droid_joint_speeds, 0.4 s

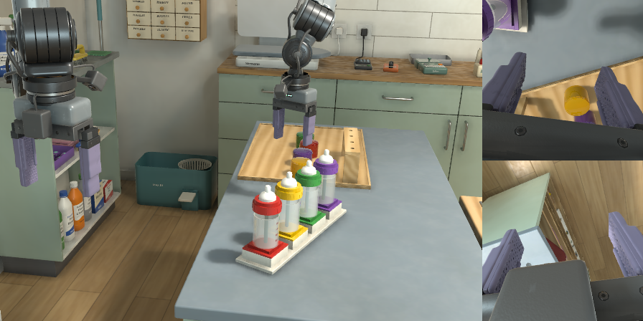R joints 1 1 30 114 0 -116 40, 369 -436 281, 0 0 -100, -94 -35 0, 94. L joints 76 51 -125 114 -50 -26 -122, 310 263 168, 0 0 -100, -100 -1 0, 74. Torso joints 718. Base. Camera 1056 -884 605, -58 74 -35, 78 63 2

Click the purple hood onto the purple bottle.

[0.00, 0.00, 0.00, 0.00, 0.00, 0.00, 0.00, 0.00, -0.28, 0.57, -0.02, -0.09, 0.41, -0.02, -0.07, 0.21, 0.001, 0.000, 0.000, 0.000]
